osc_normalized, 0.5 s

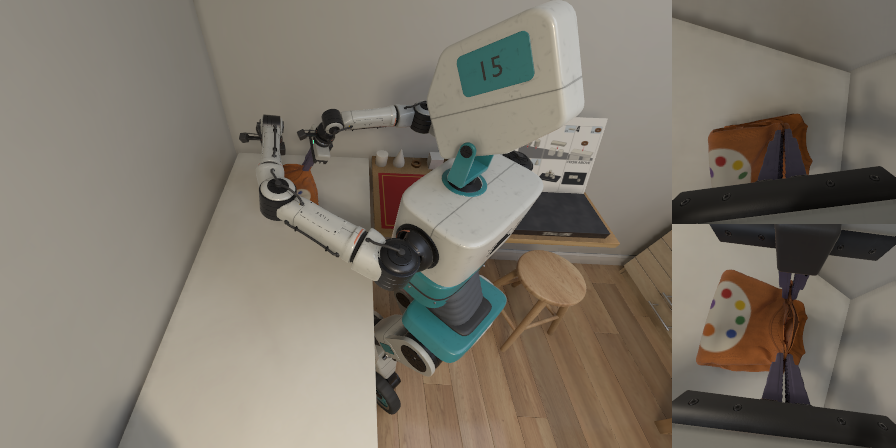R 633 52 914, 43 14 -89, 82 -47 33, 5. L 691 171 916, 35 -6 -94, 84 -43 34, 5. Base. Camera -135 577 1675, 48 -43 -77, -65 -76 1

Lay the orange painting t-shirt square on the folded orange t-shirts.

[0.107, -0.056, -0.103, 0.003, -0.044, -0.002, 1.00, 0.108, -0.056, -0.102, 0.006, -0.038, 0.012, 1.00, 0.000, 0.000, 0.000]
